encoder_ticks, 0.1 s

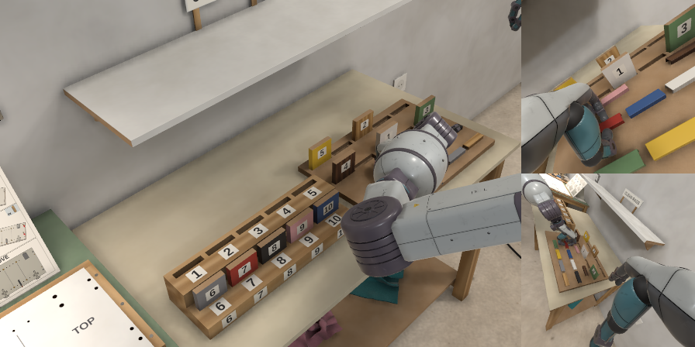R joints 11 62 39 118 88 -87 -19, 507 -531 1081, 0 0 -100, 83 55 0, 119, tips 21 -14 152, 30 130 154, 6 130 155. L joints 85 30 -91 108 24 -74 80, 659 -37 776, 0 0 -100, -99 12 0, 6, tips 24 -39 132, 27 -75 134, 8 -54 90. Torso joints 473. Base. Camera 98 1066 1824, 53 -55 -64, -75 -66 -7
2168,2758,2494,3385,3049,1053,1827,119,21,-14,152,30,130,154,6,130,155,3013,2394,1011,3280,2325,1202,2962,6,24,-39,132,27,-75,134,8,-54,90,473,0,0,2048

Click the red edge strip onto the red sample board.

2168,2758,2494,3385,3050,1053,1827,119,21,-14,152,30,130,154,6,130,155,3017,2395,1015,3285,2332,1195,2959,0,24,-42,131,28,-71,133,8,-54,86,473,0,0,2048
